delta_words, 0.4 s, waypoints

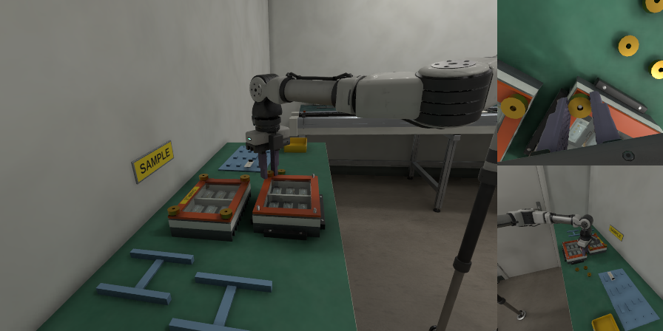R 38 282 665, 0 100 0, 85 0 52, 24. Base. Camera 346, -2 36 93, 100 6 0

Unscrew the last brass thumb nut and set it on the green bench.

R down 17 near 1 ccw 19 close 24 B500500500
